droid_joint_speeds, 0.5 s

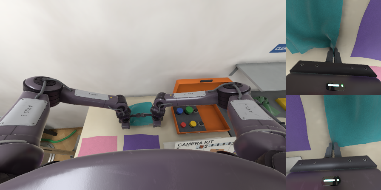R joints 69 30 -110 98 -62 -22 65, 372 -105 20, 0 0 -100, 100 1 0, 6. L joints 79 24 -123 99 -54 -16 74, 369 98 19, 0 0 -100, -100 -1 0, 3. Torso joints 834. Base. Head -3 54. Camera 129 -4 735, 58 -3 -82, -5 -100 0

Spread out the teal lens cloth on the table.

[-0.03, 0.03, -0.01, 0.09, 0.00, -0.06, 0.05, 0.50, -0.02, 0.02, -0.01, 0.09, -0.01, -0.07, 0.05, 0.50, 0.000, 0.000, 0.000, 0.000, 0.00, 0.00]
